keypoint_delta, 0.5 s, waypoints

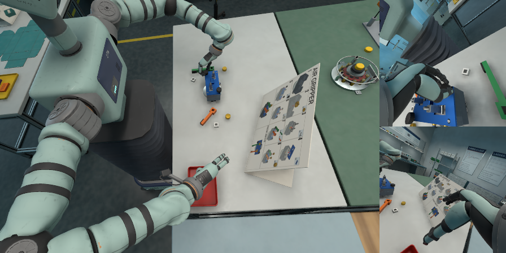R -2 627 180, 12 85 51, 87 -34 36, 81, tips 13 -10 103, 18 89 104, 3 90 105. L -7 764 711, 0 100 0, 86 0 51, 12, tips 19 -28 103, 20 -51 104, 2 -54 105. Base. Camera 1714, -10 88 46, 99 12 0

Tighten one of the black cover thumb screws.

R501501498500500500500500500 L502499496507501504493501496t500504500i498495501m500496500 B500500500
